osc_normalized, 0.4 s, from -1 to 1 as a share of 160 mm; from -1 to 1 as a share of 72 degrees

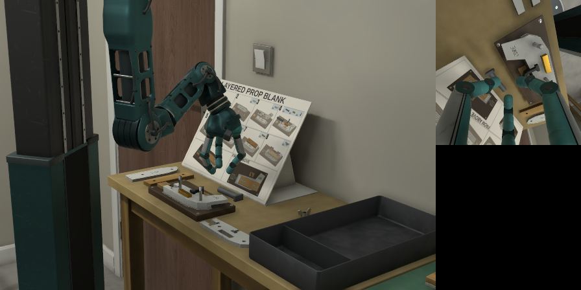R 210 258 102, -7 6 -100, -99 11 7, 33, tips 0 -25 152, 21 12 153, -22 13 152. Base. Camera 640 -1246 607, -27 92 -27, 96 28 1

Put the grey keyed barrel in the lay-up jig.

[0.267, 0.195, -0.238, 0.013, -0.019, 0.012, 0.55, 0.000, 0.000, 0.000, 0.000, 0.000, 0.000, 0.000, 0.000, 0.000, 0.000, 0.000, 0.000]
